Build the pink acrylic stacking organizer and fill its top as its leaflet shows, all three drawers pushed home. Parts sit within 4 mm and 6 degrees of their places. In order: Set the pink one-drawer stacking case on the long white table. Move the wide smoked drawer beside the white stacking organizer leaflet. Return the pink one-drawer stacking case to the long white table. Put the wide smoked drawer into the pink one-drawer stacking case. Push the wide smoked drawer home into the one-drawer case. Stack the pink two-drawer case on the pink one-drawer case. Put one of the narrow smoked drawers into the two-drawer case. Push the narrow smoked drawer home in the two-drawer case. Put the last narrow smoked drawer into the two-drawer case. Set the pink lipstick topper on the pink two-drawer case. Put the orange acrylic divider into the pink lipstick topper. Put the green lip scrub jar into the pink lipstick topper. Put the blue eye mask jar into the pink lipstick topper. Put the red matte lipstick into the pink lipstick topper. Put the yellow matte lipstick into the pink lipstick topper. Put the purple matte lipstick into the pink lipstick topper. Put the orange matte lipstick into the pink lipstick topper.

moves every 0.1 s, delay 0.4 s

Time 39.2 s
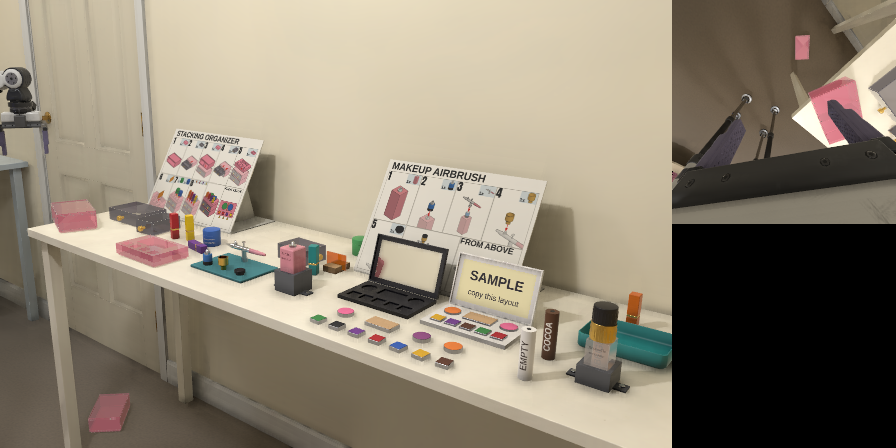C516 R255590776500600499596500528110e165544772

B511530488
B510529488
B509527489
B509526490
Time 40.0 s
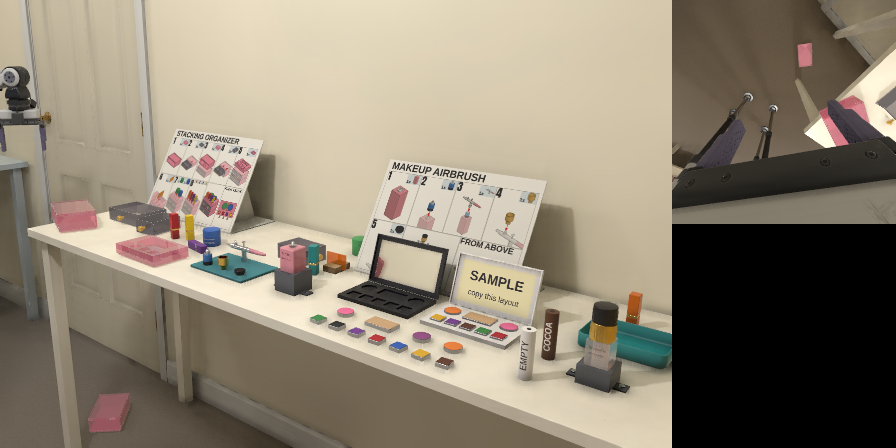C516 R247590792500600499598500521110e157544795

B506518493
B505516494
B505514494
B504512495
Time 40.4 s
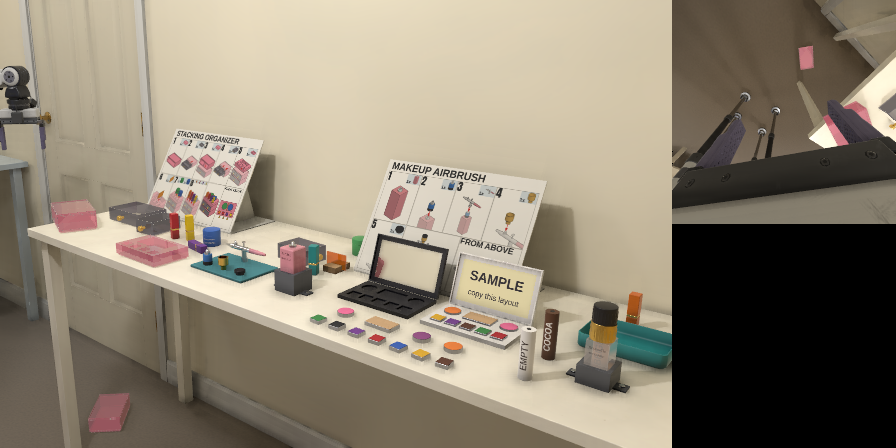C516 R244590798500600499598500518110e154544803

B504511496
B503510496
B503508497
B502505498
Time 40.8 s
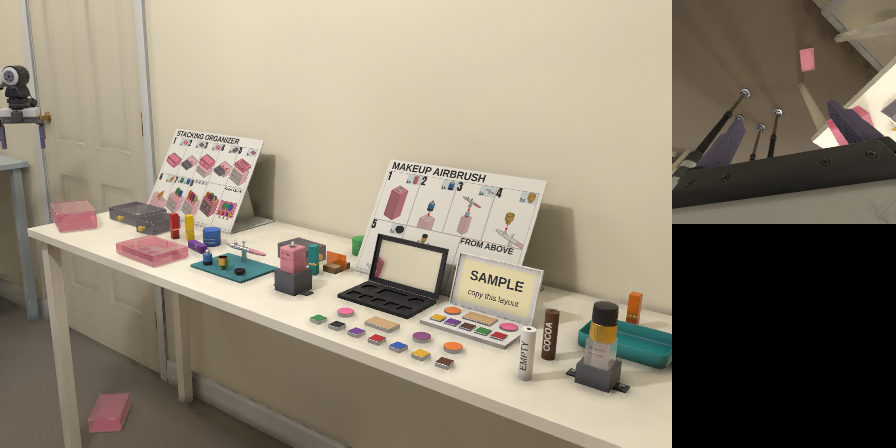C516 R242590803500600499599500516110e153544808

B501503499
B500502499
hold
hold
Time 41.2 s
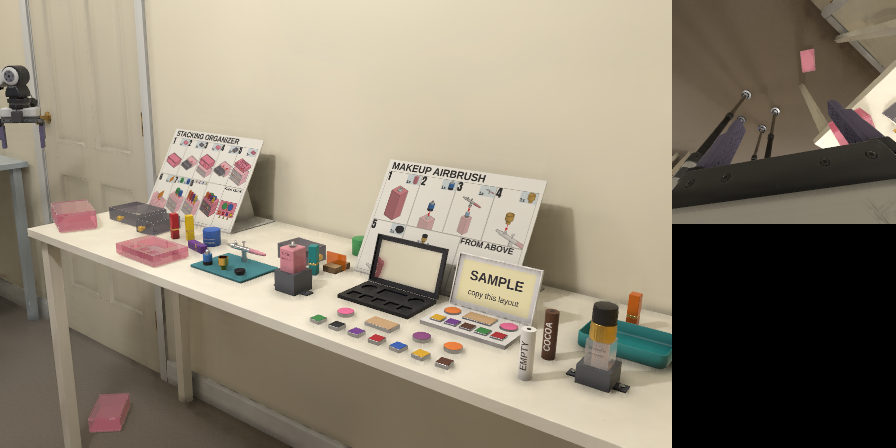C516 R241590805500600499599500515110e152544812

hold
hold
R500501500
R500504500e500504500
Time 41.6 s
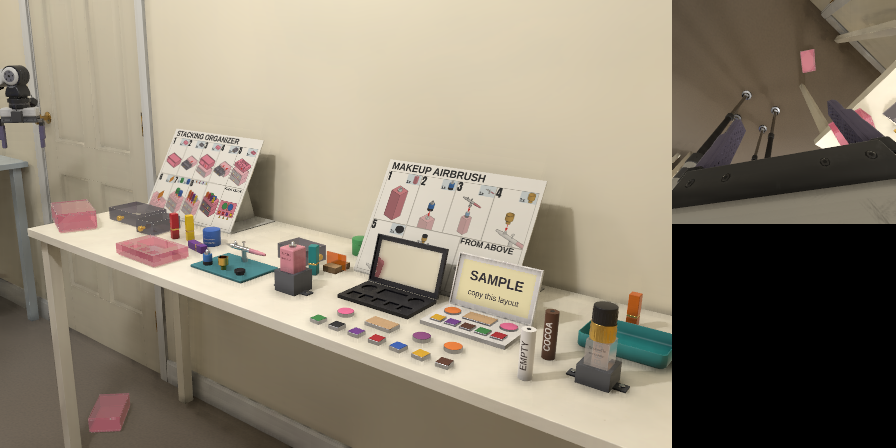C516 R241590805500600499599500515110e152544812

R500508500e500508500
R500511500e500512500
R500514500e500514500
R500517500e500517500
